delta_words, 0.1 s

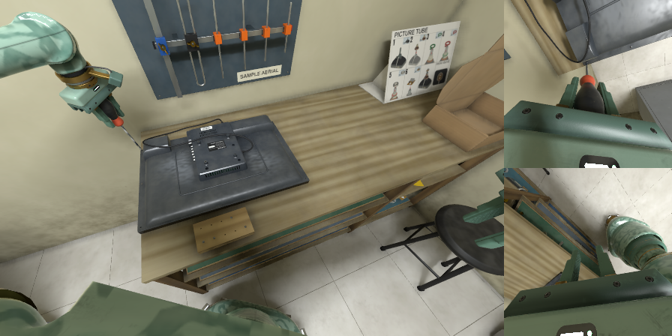R 370 295 100, -1 100 0, -20 -1 -98, 30. L -404 341 443, -5 99 14, -27 12 -96, 35. Base. Head 11 53. Camera 1263, 0 80 60, 100 0 0

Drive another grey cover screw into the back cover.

R right 0 L up 1 tipaway 2 ccw 30 tipright 5 close 35 B500500500
